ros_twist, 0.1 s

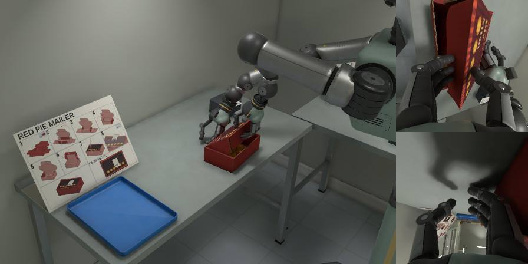R 718 16 35, 20 61 -77, -98 13 -15, 23, tips 0 -21 145, 23 20 147, 0 20 147, -23 20 147. L 551 9 140, 40 0 -92, 92 -1 40, 32, tips 0 26 145, 23 -24 146, 0 -24 146, -23 -24 147. Base. Camera -133 1375 1051, 47 -71 -52, -83 -56 2

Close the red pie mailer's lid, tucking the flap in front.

right_twist: {linear: {x: 0.000, y: 0.000, z: 0.000}, angular: {x: 0.00, y: 0.00, z: 0.00}}
right_gripper: {position: 0.024}
right_thumb: {thumb_x: 0.000, thumb_y: 0.000, thumb_z: 0.000}
right_index: {index_x: 0.000, index_y: 0.000, index_z: 0.000}
right_middle: {middle_x: 0.000, middle_y: 0.000, middle_z: 0.000}
right_ring: {ring_x: 0.000, ring_y: 0.000, ring_z: 0.000}
left_twist: {linear: {x: 0.000, y: 0.000, z: 0.000}, angular: {x: 0.00, y: 0.00, z: 0.00}}
left_gripper: {position: 0.017}
left_thumb: {thumb_x: 0.000, thumb_y: 0.000, thumb_z: 0.000}
left_index: {index_x: 0.000, index_y: 0.000, index_z: 0.000}
left_middle: {middle_x: 0.000, middle_y: 0.000, middle_z: 0.000}
left_ring: {ring_x: 0.000, ring_y: 0.000, ring_z: 0.000}
cmd_vel: {linear: {x: 0.000, y: 0.000}, angular: {z: 0.00}}
